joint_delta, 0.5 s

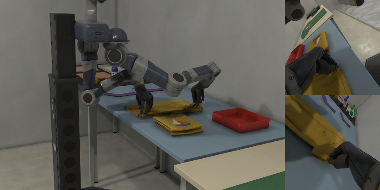R joints 31 67 -63 52 91 -82 -78, 592 -171 66, 7 0 -100, 1 100 0, 0, tips 17 40 125, 23 53 126, 4 48 126, -13 47 122, -28 49 109. L joints -88 16 49 110 16 -94 -45, 275 -113 34, 0 -2 -100, -6 100 -2, 0, tips 13 -41 124, 21 -46 124, 1 -50 126, -12 -47 122, -28 -49 109. Torso joints 545. Base. Camera -499 -1603 564, 45 86 -25, 89 -46 2

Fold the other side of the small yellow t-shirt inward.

R456521513539490503586500t503535482i496480490m502489494l500501500 L500454522539571517499500t506469484i498517492m503510494l501500500 B500500500
